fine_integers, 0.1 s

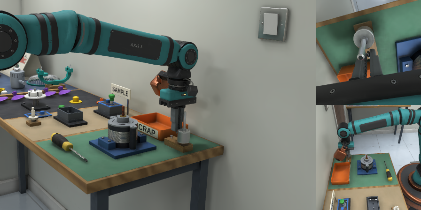R 774 -230 65, 0 0 -100, -94 34 0, 8. Camera -278 -803 442, 83 51 -25, 53 -85 4
77432,-23039,6452,18069,-25659,47,800

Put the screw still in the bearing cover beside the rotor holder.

77435,-23099,5805,18067,-25653,35,0
